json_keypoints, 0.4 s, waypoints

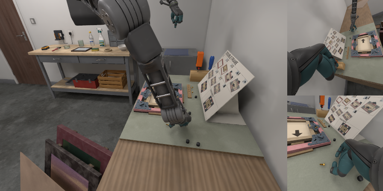R 421 -279 875, -24 26 -94, 73 68 0, 9, tips 17 30 106, 18 65 108, 6 43 74, -10 40 66. L 380 400 1244, 0 0 -100, -58 82 0, 0, tips 21 -44 80, 17 -48 125, 6 -44 75, -10 -40 66. Base. Camera 402 -859 1392, -20 83 -52, 98 20 -5
{"right": {"points": [449.8, -310.0, 987.4, 410.5, -289.3, 875.0, 431.9, -269.2, 875.0], "thumb": [17.2, 29.6, 106.0], "index": [17.8, 64.5, 108.1], "middle": [6.1, 43.3, 73.9], "ring": [-9.7, 40.2, 66.1]}, "left": {"points": [379.8, 400.1, 1364.3, 374.3, 407.9, 1244.2, 385.9, 391.6, 1244.3], "thumb": [20.8, -43.8, 80.3], "index": [17.2, -47.8, 124.5], "middle": [6.3, -44.0, 74.7], "ring": [-10.1, -40.0, 66.0]}, "base": [0.0, 0.0, 0.000]}

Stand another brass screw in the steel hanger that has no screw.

{"right": {"points": [434.6, -303.9, 970.2, 385.9, -288.2, 860.7, 402.7, -264.1, 860.6], "thumb": [17.1, 29.6, 106.0], "index": [17.6, 64.6, 108.5], "middle": [6.1, 43.4, 74.8], "ring": [-9.7, 40.2, 66.2]}, "left": {"points": [379.9, 400.2, 1364.2, 374.4, 407.9, 1244.1, 385.9, 391.6, 1244.2], "thumb": [20.7, -44.6, 80.1], "index": [17.1, -47.2, 124.5], "middle": [6.5, -43.6, 75.2], "ring": [-9.6, -39.6, 66.6]}, "base": [0.0, -0.1, 0.000]}
